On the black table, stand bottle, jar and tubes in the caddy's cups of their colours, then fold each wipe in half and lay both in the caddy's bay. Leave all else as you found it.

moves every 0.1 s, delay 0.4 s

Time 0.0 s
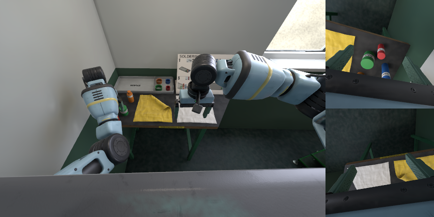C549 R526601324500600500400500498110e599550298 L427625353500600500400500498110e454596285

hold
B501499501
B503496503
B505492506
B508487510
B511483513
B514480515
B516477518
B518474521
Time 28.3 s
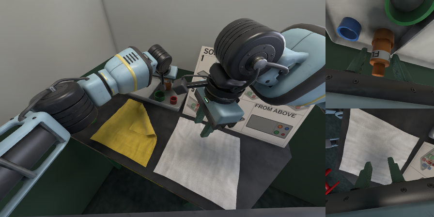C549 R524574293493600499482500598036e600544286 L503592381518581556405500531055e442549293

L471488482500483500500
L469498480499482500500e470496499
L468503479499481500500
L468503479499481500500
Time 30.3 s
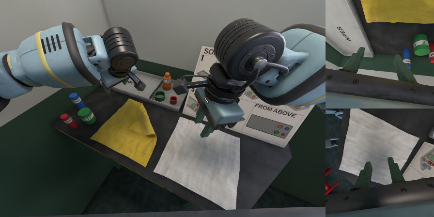C549 R524574293493600499482500598036e600544286 L446576340457583536437501423066e400533286

L475507480499482500500e489485490
L480509483499483500500e493489493
L487511489499487500500e497496497
L494510494500491500500e500500500
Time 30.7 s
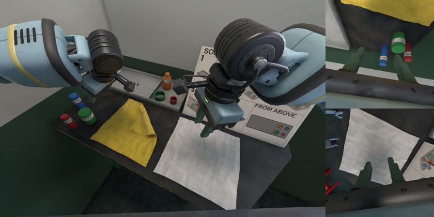C549 R524574293493600499482500598036e600544286 L433577330450584522461501408066e393525281

L498507498500495500500e502499501
Le502499501
hold
hold
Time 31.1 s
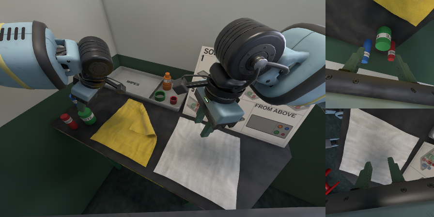C549 R524574293493600499482500598036e600544286 L426581324446584509483500402066e391522280

L497505500e498497498
L493511501e499495498
L489516501e497500498
L486520502e493506497
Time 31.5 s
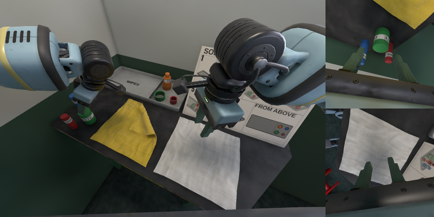C549 R524574293493600499482500598036e600544286 L426582324446584508486500401066e391522280

L485522501
L486520502
L489516501
L492512501
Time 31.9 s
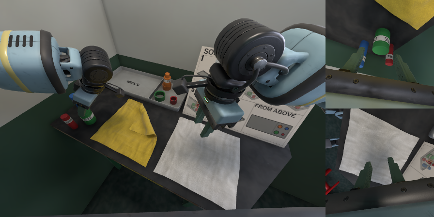C549 R524574293493600499482500598036e600544286 L422588324446584508486500401066e390522279

L496506500
hold
L500500500
L500500500500500500471
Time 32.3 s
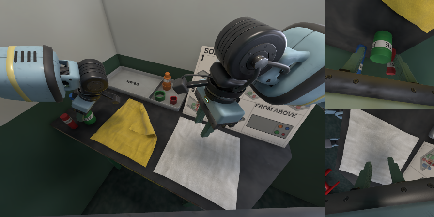C549 R524573293493600499482500598036e600544286 L417595325446584508486500401066e387526278

hold
hold
hold
hold
